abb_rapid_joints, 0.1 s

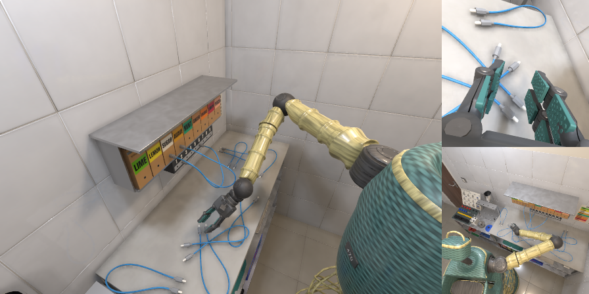R joints 98 68 50 132 12 35 59, 641 -226 115, 67 38 -64, 65 -72 25, 42. Torso joints 781. Base. Camera 501 319 919, 10 -81 -57, -99 -10 -2
MoveAbsJ [98.2,67.9,49.6,131.8,12.5,34.6,58.9], vmax, fine, tool0;
g_MoveTo 42.4;
Set_torso [780.7];
Set_base [0.0,0.0,0.0];

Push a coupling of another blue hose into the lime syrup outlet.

MoveAbsJ [89.3,67.3,56.6,131.2,2.7,38.6,72.5], vmax, fine, tool0;
